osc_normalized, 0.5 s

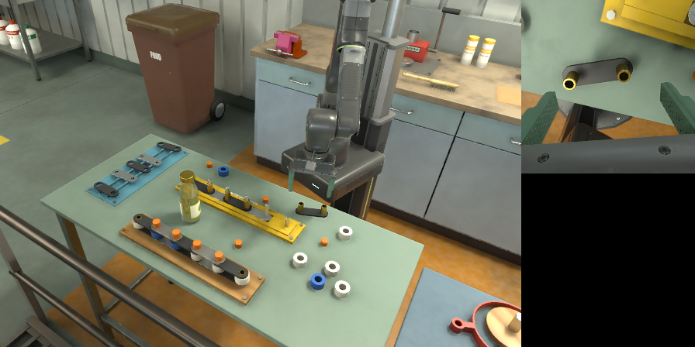R 313 155 951, 1 -1 -100, 63 -78 1, 101. Base. Camera 1015 736 1689, -52 -60 -61, -77 64 3

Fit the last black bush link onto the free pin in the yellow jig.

[-0.050, 0.050, -0.191, -0.005, 0.003, 0.069, -0.84, 0.000, 0.000, 0.000]
